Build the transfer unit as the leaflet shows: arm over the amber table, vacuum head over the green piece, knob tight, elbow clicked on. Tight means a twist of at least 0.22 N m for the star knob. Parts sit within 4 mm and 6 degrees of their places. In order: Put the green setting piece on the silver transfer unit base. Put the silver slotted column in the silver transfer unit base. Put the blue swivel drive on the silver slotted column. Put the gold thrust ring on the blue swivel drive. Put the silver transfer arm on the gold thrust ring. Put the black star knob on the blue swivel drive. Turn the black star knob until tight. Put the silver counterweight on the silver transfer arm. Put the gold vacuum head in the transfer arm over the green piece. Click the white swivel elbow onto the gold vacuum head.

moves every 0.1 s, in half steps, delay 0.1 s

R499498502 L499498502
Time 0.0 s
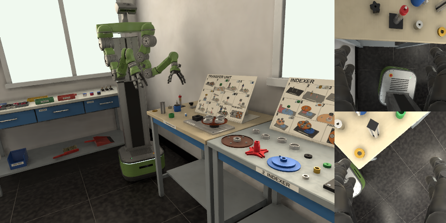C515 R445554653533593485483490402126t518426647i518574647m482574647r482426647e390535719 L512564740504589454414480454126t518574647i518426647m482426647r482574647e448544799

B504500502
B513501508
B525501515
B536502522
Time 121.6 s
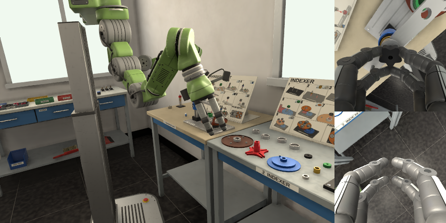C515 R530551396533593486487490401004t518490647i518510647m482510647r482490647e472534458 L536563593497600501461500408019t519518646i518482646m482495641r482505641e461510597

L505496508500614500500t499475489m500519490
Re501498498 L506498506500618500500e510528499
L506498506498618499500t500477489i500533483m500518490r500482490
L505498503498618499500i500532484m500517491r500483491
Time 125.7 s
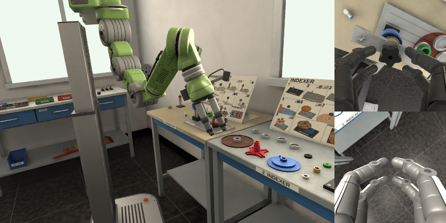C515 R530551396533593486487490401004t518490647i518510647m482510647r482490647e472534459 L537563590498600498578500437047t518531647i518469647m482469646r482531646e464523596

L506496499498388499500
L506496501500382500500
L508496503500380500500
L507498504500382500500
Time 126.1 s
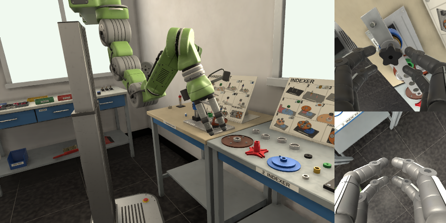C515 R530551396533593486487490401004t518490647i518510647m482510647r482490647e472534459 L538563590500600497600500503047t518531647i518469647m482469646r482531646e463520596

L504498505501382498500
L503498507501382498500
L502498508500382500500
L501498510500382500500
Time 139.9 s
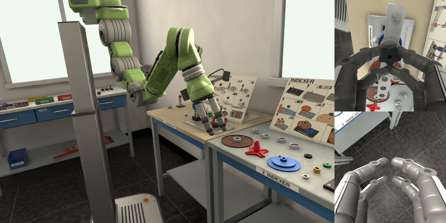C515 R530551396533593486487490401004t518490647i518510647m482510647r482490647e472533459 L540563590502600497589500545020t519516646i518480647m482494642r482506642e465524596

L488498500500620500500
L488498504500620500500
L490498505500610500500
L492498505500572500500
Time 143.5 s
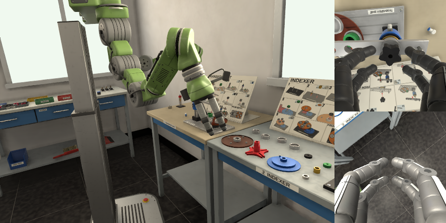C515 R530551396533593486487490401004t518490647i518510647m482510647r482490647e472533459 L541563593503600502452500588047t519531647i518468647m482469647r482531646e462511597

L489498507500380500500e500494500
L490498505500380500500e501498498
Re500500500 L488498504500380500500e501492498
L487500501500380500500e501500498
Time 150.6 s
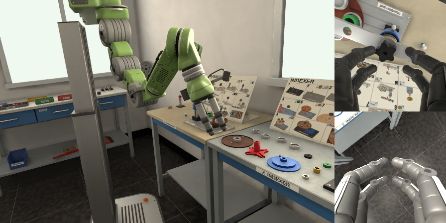C515 R530551396533593486487490401004t518490647i518510647m482510647r482490647e472534459 L540561593502600503427500568048t518532647i518468646m482468646r482531647e464519596

L510500488498550499500
L510502488500562500500
L504504493501558498500
L499508497501538498500
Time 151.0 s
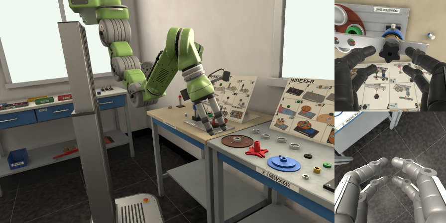C515 R530551396533593486487490401004t518490647i518510647m482510647r482490647e472534459 L542561591503600502453500588048t518532647i518468646m482468646r482531647e466520596

L497510501498516499500
L497510501
L496508502
hold
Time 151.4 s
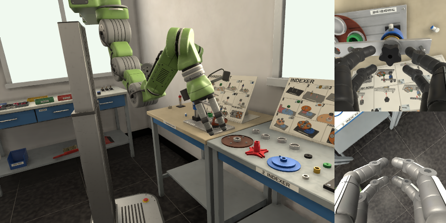C515 R530551396533593486487490401004t518490647i518510647m482510647r482490647e472534459 L542563591503600501464500593048t518532647i518468646m482468646r482531647e466522596

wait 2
Lt500494500i500505500m500505500r500494500
Lt500488500i500511500m500511500r500489500
Lt500487500i500511500m500512500r500488500
Lt500488500i500512500m500512500r500488500
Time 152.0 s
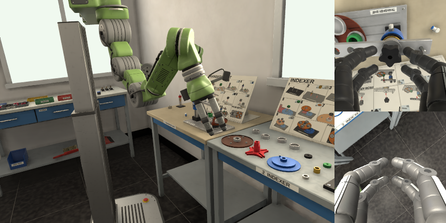C515 R530551396533593486487490401004t518490647i518510647m482510647r482490647e472534459 L542564591503600501464501593037t518526647i518472646m482473647r482526647e465523596

Lt500494500i500510500m500507500r500494500
Lt500500499i500499500m500505500r500494500
Lt500493497i500507497m500505498r500494497
L498500499502498501500t500484494i500519492m500517493r500483492
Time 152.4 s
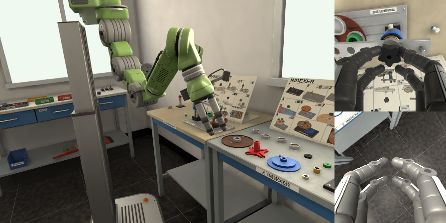C515 R530551396533593486487490401004t518490647i518510647m482510647r482490647e472534459 L542564591503600501464501593023t518519648i518480647m482484647r482516647e465523596

L497498501t500477490i500530486m500525487r500475486
L496498502t500478490i500530486m500521489r500479489
L494498506t500480491i500529487m500515492r500485493
L492498509t500482492i500527488m500513493r500487494
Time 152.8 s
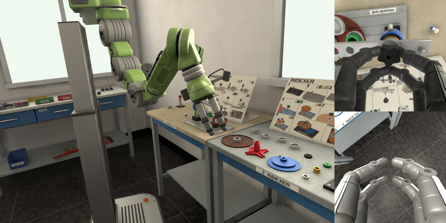C515 R530551396533593486487490401004t518490647i518510647m482510647r482490647e472534459 L542564591503600502463499593020t518516646i518480646m482494642r482504642e465523596

L492498509i500526489m500512494r500489494
L495498508t501483493i500524490m500511495r500489495
L496498507500504500500t501484493m500510495r500490495
L495498504500512500500i500523491r500491496
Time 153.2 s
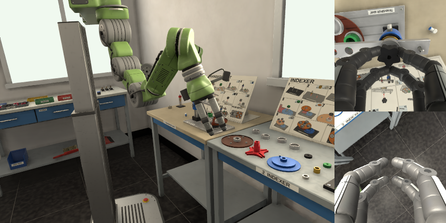C515 R530551396533593486487490401004t518490647i518510647m482510647r482490647e472534459 L541564592503600502463500593020t518516647i518480646m482494643r482505642e465523596

L497498501500518500500t500484494m500509496
L497498501500520500500i500522492
L497498501500520500500t499485494r500492496
L496498500500520500500i500521492m500508496
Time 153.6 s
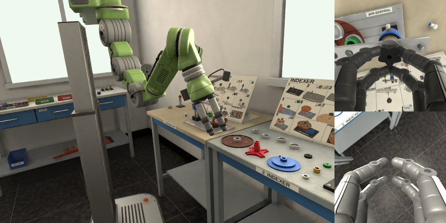C515 R530551396533593486487490401004t518490647i518510647m482510647r482490647e472534459 L541564592503600501475500597020t519516647i518480646m482493643r482505642e465524596

L497498501500516500500t499486494i500520493m500507497r500494497
L497498501i500519493m500506497
Lt499487494
Li501518494r500495498
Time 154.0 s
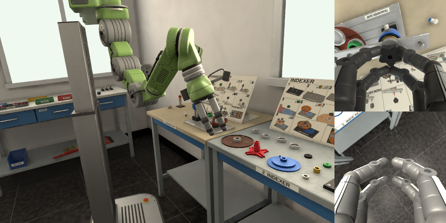C515 R530551396533593486487490401004t518490647i518510647m482510647r482490647e472534459 L541564592503600501483500598020t519517647i518480646m482493643r482505642e465524596

Li501518494
L497498501501508498500t499486494i501519493r500494497
L497498501501518498500t499485494i501520493m500507497r500493497
L497498501500518500500i501520493
Lt498485494i501520493
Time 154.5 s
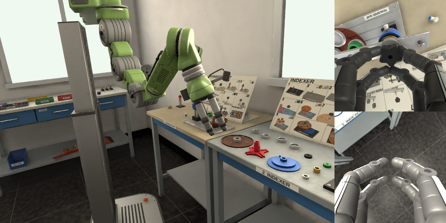C515 R530551396533593486487490401004t518490647i518510647m482510647r482490647e472534459 L541564592504600501489500599021t520517647i518480646m482493643r482505642e465524596

Li502520493
L496498502500504500500i502520493
Li502520493
Li502519493r500494497
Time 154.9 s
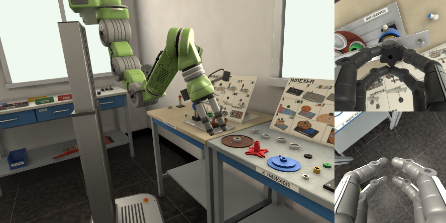C515 R530551396533593486487490401004t518490647i518510647m482510647r482490647e472534459 L541564592504600500491500600021t520517647i518480646m482493643r482505642e465524596

L496498502500488500500t498486494i503519493
L495498504500462500500i503519493e501496498
L495498504502456501500i503519493
L496498502502474501500i503519493
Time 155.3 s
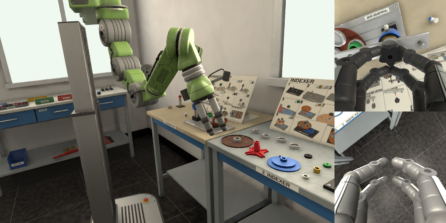C515 R530551396533593486487490401004t518490647i518510647m482510647r482490647e472534459 L541564592503600500480500598020t519517647i518480646m482493643r482505642e465524596

Li503520493r500493497
Lt500485494i503520493
Li503520492m500508496
Lt500493497i502510497m500504498r500497498
Lt500501500i500501500m500501500r500499500
Li500499500m500499500r500501500
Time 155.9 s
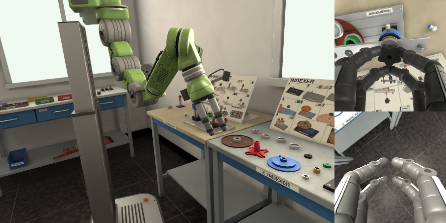C515 R530551396533593486487490401004t518490647i518510647m482510647r482490647e472534459 L541564592503600502468499595020t518517647i518480646m482493643r482505642e465523596

Lt500501500i500498500m500498500r500502500
Lt500501500i500498500m500498500r500502500
Lt500502500i500497500m500497500r500503500
Lt500507499i500492500m500488502r500514502
Lt500512499i500487500m500481502r500521503
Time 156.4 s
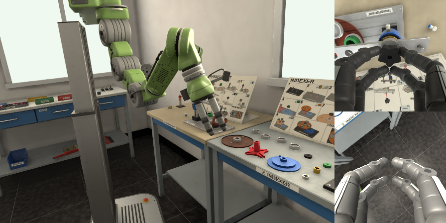C515 R530551396533593486487490401004t518490647i518510647m482510647r482490647e472534459 L541564592503600502469499595028t518521647i518477647m482489643r482509643e465523596

Li500491500m500483502r500519503
Li500496500m500488502r500512502
Li500501500m500494501r500506501
hold
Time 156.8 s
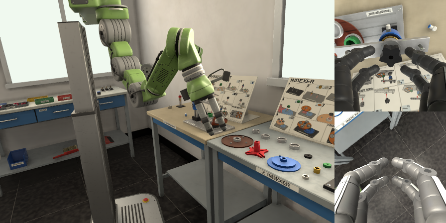C515 R530551396533593486487490401004t518490647i518510647m482510647r482490647e472534459 L541564592503600502469499595048t518531646i518467647m482472646r482528646e465523596

hold
Lm500499500r500501500
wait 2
R497494501e499490502 L498494503e502500501
R497480501e499476502 L498480503e502486501
R496462502e500462500 L497462501e500468500
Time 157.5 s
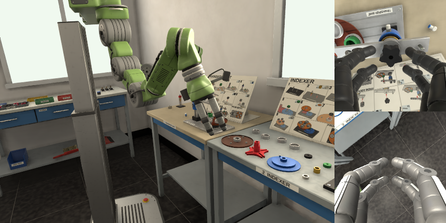C515 R530551396533593486487490401004t518490647i518510647m482510647r482490647e472533459 L541564592503600502469499595048t518532646i518468647m482469646r482531647e465523596

R496450502e501454498 L497450501e501454498
R496444502e501450498 L497446501e501450498
R497446501e503448499 L496448502e500450500
R499456502e502454501 L496458502e500456500
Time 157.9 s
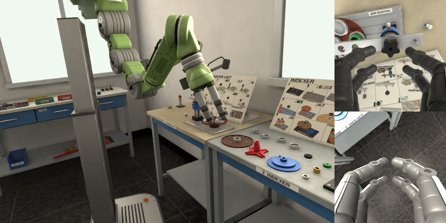C515 R530542396533593486487490401004t518490647i518510647m482510647r482490647e472524459 L541554592503600502469499595048t518532646i518468647m482469646r482531647e465515596

R498474503e499470502 L499474502e500472500
L499490502e500488500
hold
hold
